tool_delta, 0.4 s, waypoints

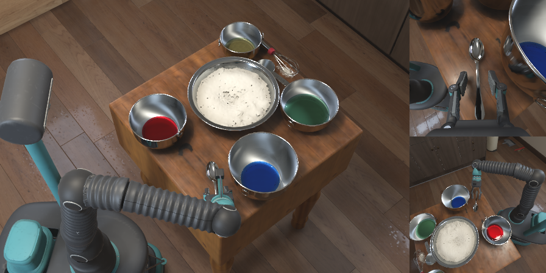R 22 1417 694, -8 71 70, 99 0 12, 44. Camera 2252, -1 85 53, 100 1 0

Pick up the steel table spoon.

R491501509500500500500
